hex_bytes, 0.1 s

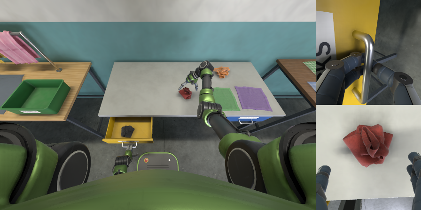R 266 728 588, 0 100 0, 100 0 3, 126, tips 0 -75 145, 12 74 147, -12 74 146. L -225 958 145, 0 64 77, 0 77 -64, 0, tips 0 1 143, 12 0 143, -12 -1 143. Base. Head 0 60. Camera 1637, 0 87 50, 100 0 0

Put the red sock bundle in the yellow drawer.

81480E83A80081A80E011800800800800800800800800800800800800800800800FFF800800800800800800800800800800800800800800
